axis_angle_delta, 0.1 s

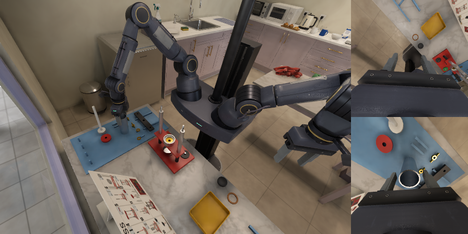R 463 -264 113, 0 0 -100, -76 -65 0, 72. L 253 441 365, 0 0 -100, 65 -76 0, 63. Base. Camera 713 362 762, -53 -48 -70, -73 67 9

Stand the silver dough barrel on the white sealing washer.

right position: 0.0 0.0 0.0; gripper: 4.7
left position: 0.0 0.0 0.0
base: 0.0 0.0 0.0
